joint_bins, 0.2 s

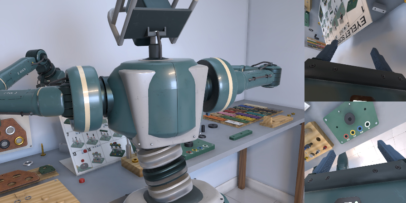R joints 88 80 -84 124 -88 94 -136, 351 -339 193, -1 -1 -100, 0 -100 1, 110. L joints 83 61 -63 104 -85 72 -4, 524 217 320, 42 -47 -78, 74 68 0, 87. Torso joints 429. Base. Camera -707 318 540, 90 -37 -22, -39 -92 -3

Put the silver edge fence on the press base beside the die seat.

128 128 128 128 128 128 128 255 128 128 128 128 128 128 128 201 128 128 140 125
